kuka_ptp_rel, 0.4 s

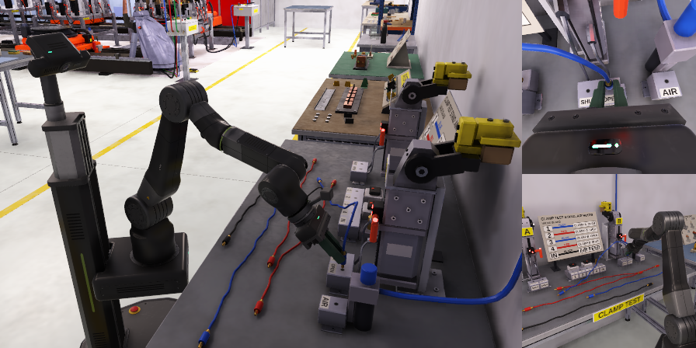R joints 42 33 68 18 36 -25, 557 -472 936, 62 -31 -72, -45 -89 0, 15. Torso joints 271. Base. Camera 249 -1301 1548, 13 90 -42, 99 -14 -1

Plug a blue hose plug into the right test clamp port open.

PTP_REL {A1 -0.07, A2 1.12, A3 0.64, A4 0.06, A5 -0.88, A6 -0.21}
GRIP(0.1)
